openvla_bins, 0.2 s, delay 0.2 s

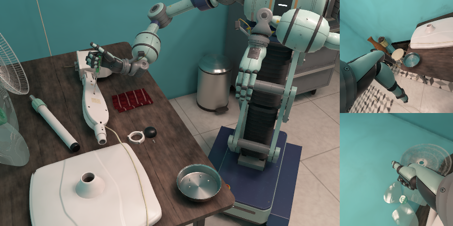R -295 -187 1359, -48 35 -81, -80 -54 25, 0, tips 63 97 80, 23 55 78, 5 54 79, -12 51 75. L 243 -88 1174, 0 77 64, 37 -59 71, 96, tips 15 12 123, 21 -106 124, 4 -106 125, -13 -107 122. Camera 982, 0 -77 -64

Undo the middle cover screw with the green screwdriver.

128 128 128 127 129 129 0 128 128 128 128 128 128 128 128 127 128 128 127 128 128 128 128 128 128 255 128 128 128 128 128 128 128 128 128 128 128 128
